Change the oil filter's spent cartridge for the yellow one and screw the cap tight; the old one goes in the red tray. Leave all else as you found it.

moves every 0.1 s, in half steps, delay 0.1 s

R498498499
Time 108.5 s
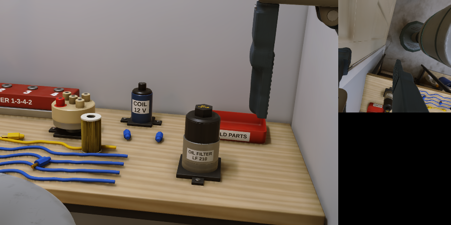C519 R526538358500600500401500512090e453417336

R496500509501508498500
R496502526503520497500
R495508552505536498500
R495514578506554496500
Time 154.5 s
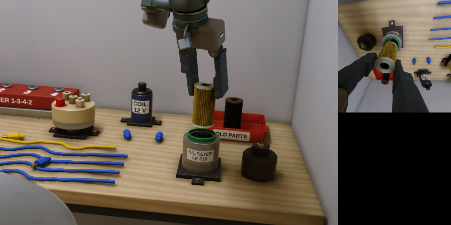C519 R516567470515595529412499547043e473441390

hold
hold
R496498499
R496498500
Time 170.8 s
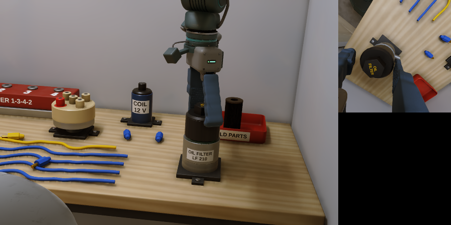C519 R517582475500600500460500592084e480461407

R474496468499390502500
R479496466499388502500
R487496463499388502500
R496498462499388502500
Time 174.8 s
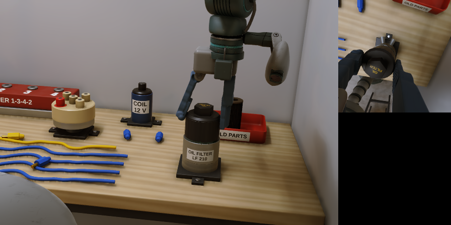C519 R529582464501600501597499475070e487458401

R498498495499508502500
R499498497499502502500
hold
hold
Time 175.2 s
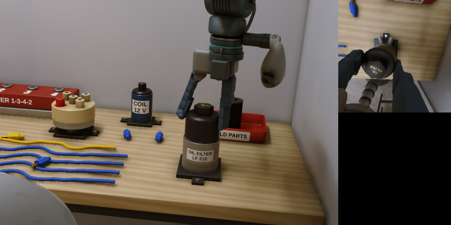C519 R529582463501600500593499464070e487458401

R498498499499500502513
hold
hold
hold
R498496499500496500500
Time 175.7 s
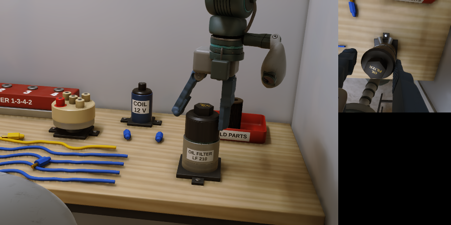C519 R529582463500600500593500464084e487459401

R502496501500486500500
R506496507502468501500
R506498517502436501500
R500498528500404500500
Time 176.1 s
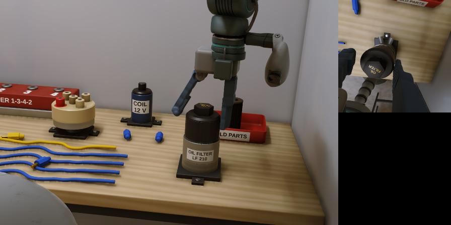C519 R530582464500600500597500476084e487459401

R491498535500390500500
R484496535502388501500
R480498529502388501500
R473496524502388501500
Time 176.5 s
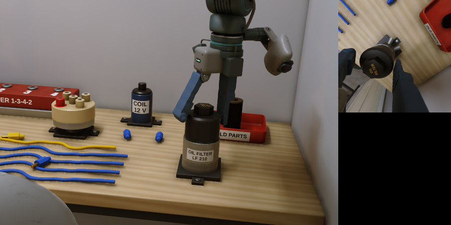C519 R529582471500600499587501550084e487463405

R467496519502388501500
R463496513502388501500
R462498504502388501500
R461498495502390501500
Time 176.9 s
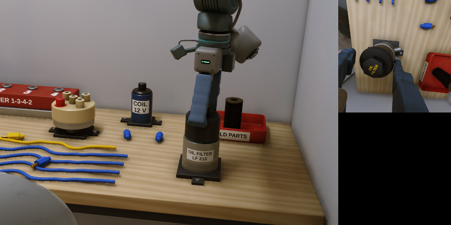C519 R522582475500600499521501598084e483464407

R461496489502390501500
R463496484500388500500
R469496475499388502500
R476496469499388502500
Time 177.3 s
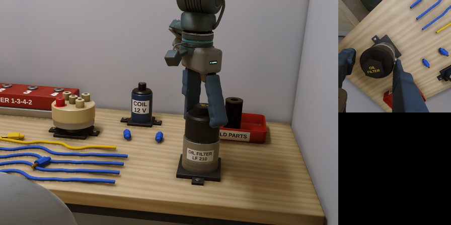C519 R515582474501600500442500581084e479460406

R482498465501388503500
R487496463501388503500
R496496462499390502500
R502496462500390500500
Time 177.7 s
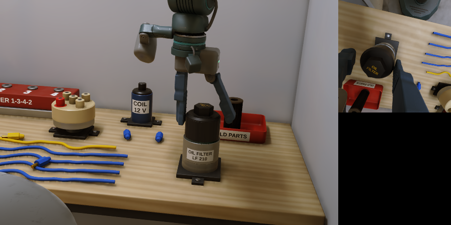C519 R511582467500600500401500511084e478455403

R510498463500388500500
R515498467500392500500
R517498479500418500500
R514498491498448499460
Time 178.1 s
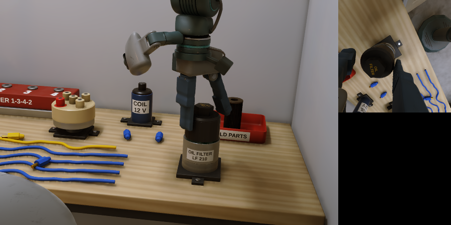C519 R513582459500600501424501435084e479452399

R508496497498476499460
R501498498498492499460
R498498499500500500460
R498498499500502500490
